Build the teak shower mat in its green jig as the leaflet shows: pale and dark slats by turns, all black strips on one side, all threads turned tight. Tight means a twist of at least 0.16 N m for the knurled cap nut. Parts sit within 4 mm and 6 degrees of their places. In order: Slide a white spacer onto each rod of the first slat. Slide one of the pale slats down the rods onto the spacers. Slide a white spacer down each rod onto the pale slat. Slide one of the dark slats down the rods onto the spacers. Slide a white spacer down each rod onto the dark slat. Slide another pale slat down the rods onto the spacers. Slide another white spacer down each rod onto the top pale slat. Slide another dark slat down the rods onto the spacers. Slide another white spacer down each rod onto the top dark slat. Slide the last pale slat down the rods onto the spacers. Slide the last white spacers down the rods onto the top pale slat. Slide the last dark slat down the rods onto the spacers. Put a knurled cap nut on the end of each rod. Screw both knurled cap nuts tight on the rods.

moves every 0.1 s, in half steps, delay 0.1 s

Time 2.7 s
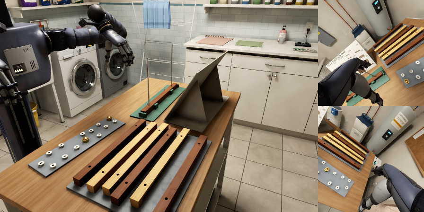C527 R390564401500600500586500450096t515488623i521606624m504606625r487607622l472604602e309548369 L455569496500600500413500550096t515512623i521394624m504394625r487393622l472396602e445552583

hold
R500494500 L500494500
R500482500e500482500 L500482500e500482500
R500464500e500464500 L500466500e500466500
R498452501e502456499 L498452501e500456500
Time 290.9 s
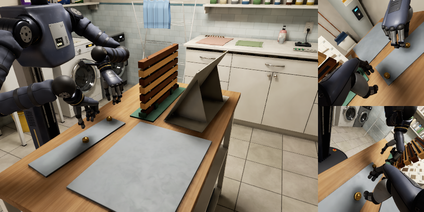C527 R427616442501600500522500597038t515520624i523573626m506574625r490540566l478539559e348582414 L445614485498600498428500569038t515480624i524427625m506427625r490460566l478461559e445583579

R492504486 L484512476504494498500
R498502494 L492506490
R499500498499500503500
hold
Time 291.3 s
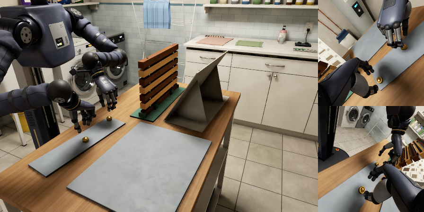C527 R426617439500600500520500598038t515520624i523573626m506574625r490540566l478539559e348581413 L441616480500600500425500566038t515480624i524427625m506427625r490460566l478461559e443584574

hold
hold
R501510497 L502510499
R500524496 L505524496
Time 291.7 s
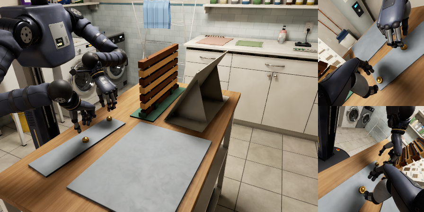C527 R426617439500600500520500598038t515520624i523573626m506574625r490540566l478539559e348581413 L441617480500600500425500566038t515480624i524427625m506427625r490460566l478461559e443584574

R502538495 L507538495
R503546492 L506544493
R502542495 L503542497
R501532497 L500532500
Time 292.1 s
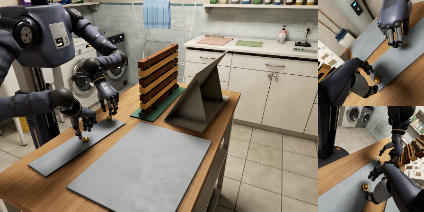C527 R427625437499600500520500598038t515520624i523573626m506574625r490540566l478539559e348584415 L443625479500600500425499566038t515480624i524427625m506427625r490460566l478461559e441588574

R500524500 L500522500
R500516500499500498500 L500518500
R500508500 L500510500
hold
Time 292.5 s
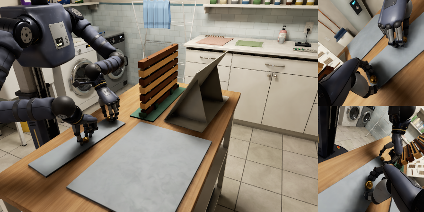C527 R427630437500600500520500598038t515520624i523573626m506574625r490540566l478539559e347585416 L443630479500600500425500566038t515480624i524427625m506427625r490460566l478461559e440589575

hold
Rt500504500i500495500m500496500 Lt500495500i500503500m500503500
Rt500511500i500488500m500488500 Lt500488500i500511500m500511500
Rt500511500i500488500m500488500 Lt500488500i500511500m500511500
Rt500509500i500494500m500494500 Lt500498500i500501500m500501500
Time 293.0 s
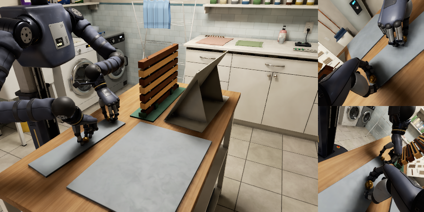C527 R427630437500600500520500598024t515527624i524566626m506566626r490540566l478539559e348585416 L443630479500600500425500566024t515472625i524434625m506433625r490460566l478461559e440589575

Rt500499500 Lt501492498i499503499m500502499r500500499l501500499
Rt501507498i499495498m500496498r500500499l501500499 Lt502484495i499507498m500506497r500500497l501500497
Rt501515495i499491497m500492496r500500497l501500497 Lt502479493i499511497m500510496
Rt502521493i498489496m500490495 Lr500500497l501500497
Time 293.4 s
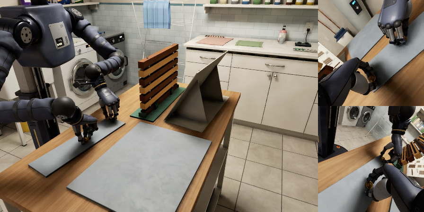C527 R427630437500600500520500598019t515529624i524563626m506563625r490540566l479539559e347585416 L443630479500600500425500566018t515468624i524435625m506435625r490460564l479461557e440589575

Rm500491496r500500497l501500497 L500496500i498511497m500510497r500500497l501499498
R498488501t502520493i498488496m500490496r500500497 L500484500l501499498
R501472502l501500498 L501466502i498510497r500500497l500500498e514484497
R503454503r500500497l500500498 L504448509500498500500l500500498e519478499
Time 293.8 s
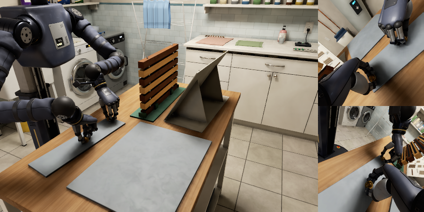C527 R427628437500600500520500598017t515530624i524562625m506562625r490540562l479539555e347584415 L443628479500600500425500566017t515468624i524436625m506436625r490460561l479460555e441587575

R509442507 L511436521500494500500r500499497l500500498e519478505
R523434519r500501497l500500498 L524434542500488500500e520480522
R538432530500502500500 L534436562500482500500e522480538
R548434539 L541440574500478500500r500499498l500499499
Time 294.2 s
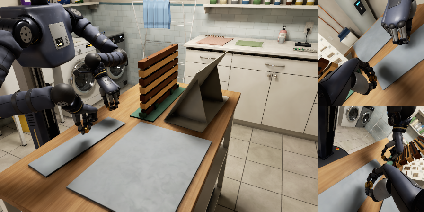C527 R430615440500600499521500598017t515530624i524562625m506562625r490540559l479540553e354581413 L447614486500600500421500561017t515468624i524436625m506436625r490459558l479460552e446583580

R553436541500504500500r500501498l500501499 L545444579500476500500
R554434543 L545444579503476501500
R552434543502502499500 L543444578503476501500r499498499l500499499e526462552
R551434544502502499500r500501499l500501499e582502516 L543442578500476500500e532446556
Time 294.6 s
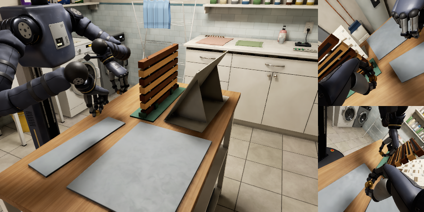C527 R442601449500600499523501597017t515530624i524562625m506562625r490541557l478540552e370581413 L456601503500600500411500546017t515468624i524436625m506436625r490458556l479459551e450578591

R551434546e582496516 L545442577500476500500e523454556
R548434549500502500500e578472505 L543442578503476501500e514462550
R544434549r499502499e576466506 L543442578503476501500e518442555
R541432548e577472514 L542438571502474499500e524414559
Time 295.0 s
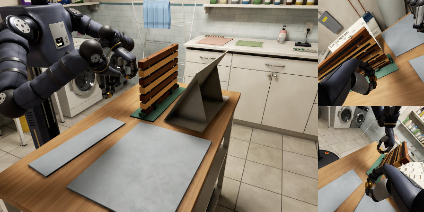C527 R453586459500600499524501597017t515530624i524562625m506562625r490542556l478541551e388576415 L466589520500600500404500529017t515468624i524436625m506436625r490457556l478458551e455566604

R540432551e573460513 L544432566500470500500e523400556
R539432553e571456516 L544426560500466500500e516394543
R537432554502498499500e569452519 L542422556501462502500e513390536
R537432554e567448520 L548428558501460502500e502394532
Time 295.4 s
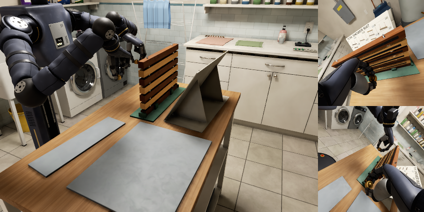C527 R462571471500600499524501597017t515530624i524562625m506562625r490543555l478541551e405567419 L476573534500600500400500505017t515468624i524436625m506436625r490457556l478458551e459543614

R540436555501496497500e567452531 L554436562502456499500e492402533
R544444560499494498500 L561452570502454499500e486414534
R549454566500492500500 L567466574500454500500e480424536
R553470571500488500500 L569474578500456500500e478432531
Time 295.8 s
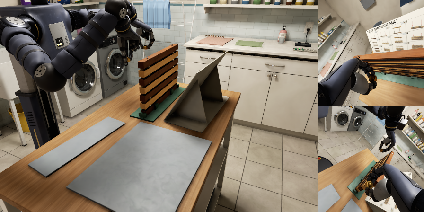C527 R472558483500600500520500598017t515530624i524562625m506562625r490543555l478541551e420557429 L488561549500600500404500471017t515468624i524436625m506436625r490457556l478458551e456524622

R554482573502484499500 L568476576500456500500e478432520
R556492568501482497500 L566478572500456500500e481444512
R558498558499482498500 L565480564502460499500e491466499
R559504532499488498500 L564490541502470499500e504488483
